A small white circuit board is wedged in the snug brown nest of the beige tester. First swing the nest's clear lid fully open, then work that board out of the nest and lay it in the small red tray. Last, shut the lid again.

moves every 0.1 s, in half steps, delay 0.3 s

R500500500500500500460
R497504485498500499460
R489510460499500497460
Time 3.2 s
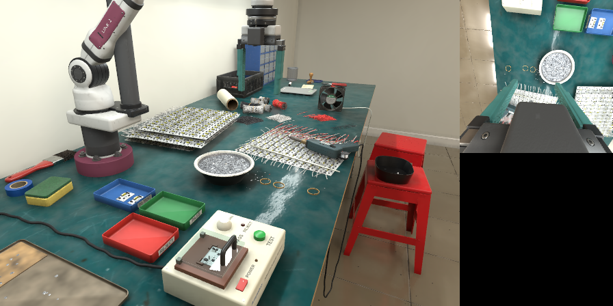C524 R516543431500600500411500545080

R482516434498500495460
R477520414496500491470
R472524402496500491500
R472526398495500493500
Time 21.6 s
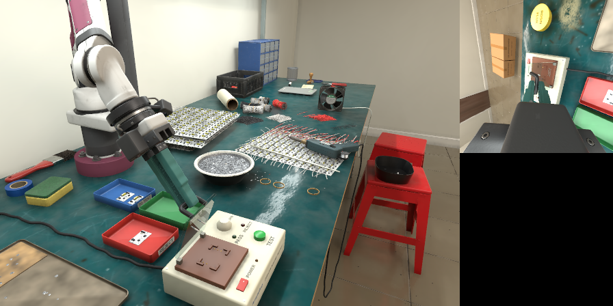C524 R484571350551582475426557537008

R542534479509500518500
R532534485506498514500
R523532490505500512500
R517526493505500507500
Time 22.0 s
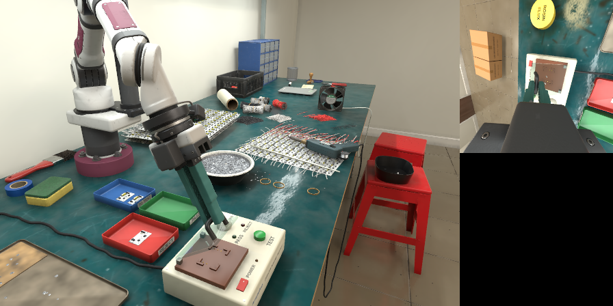C524 R494576345538591482419542541008

R512520495503500506500
R508514497
R505512498501500503500
R505508498
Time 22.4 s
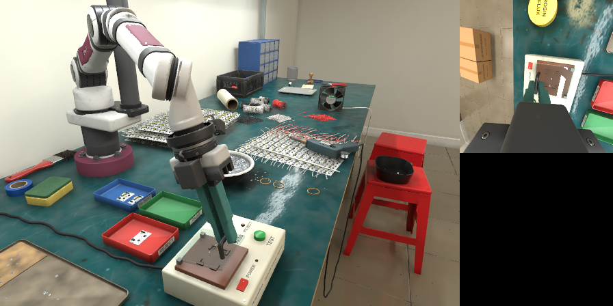C524 R498582343529595486415532542008

R505508498502500501500
R505506498
R505506498
hold
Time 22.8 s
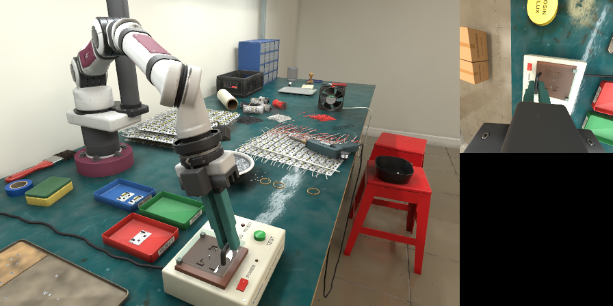C524 R499585343526596487414529542008

hold
R500500500500500500500
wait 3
R500500500500500500516
hold
hold
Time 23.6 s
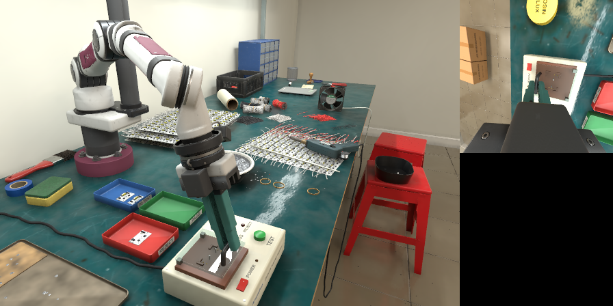C524 R499585343526596487414529542008

hold
R499494502
R496478503
R491458504498500499540
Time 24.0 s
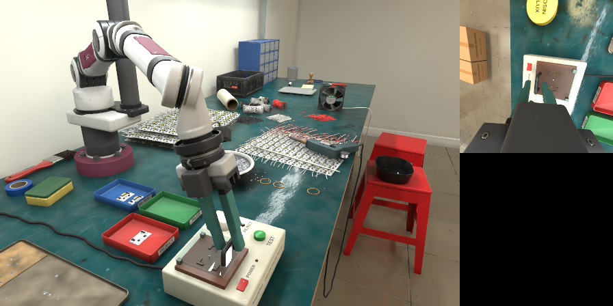C524 R499585343526596487414529542024

R483434507498500499540
R478424511500500500540
R478426511502500501528
R482438509
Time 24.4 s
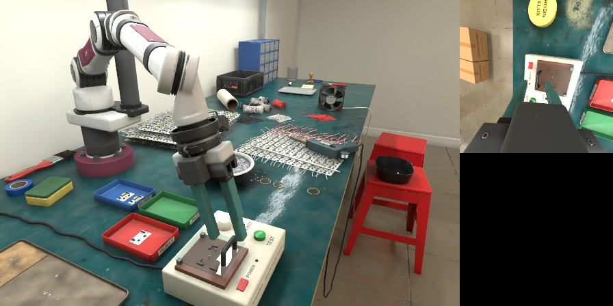C524 R498580343526596487414529542038

R487454507
R491472504
R496488503
hold
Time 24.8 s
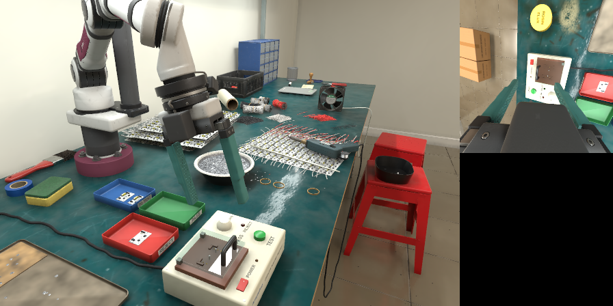C524 R493564346526596487414529542080

hold
hold
hold
hold
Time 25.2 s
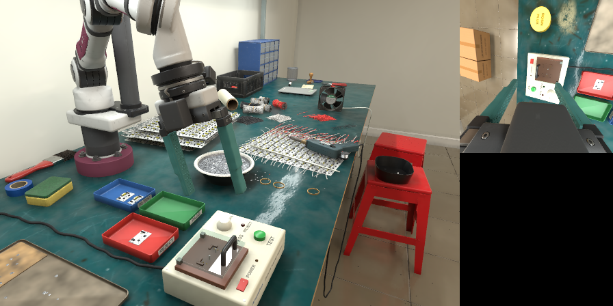C524 R493562346526596487414529542080

hold
hold
hold
hold
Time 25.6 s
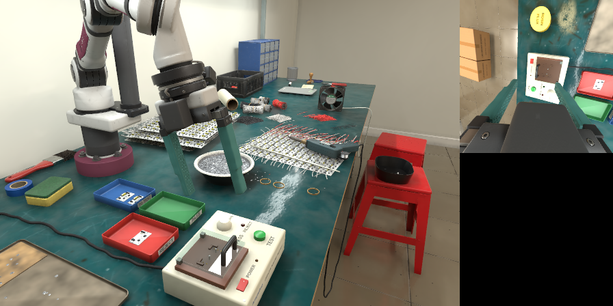C524 R493562346526596487414529542080

hold
hold
hold
hold
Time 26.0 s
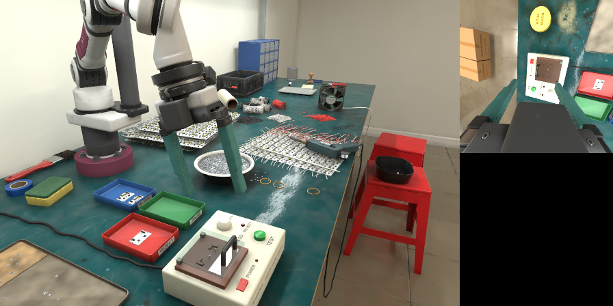C524 R493562346526596487414529542080

done
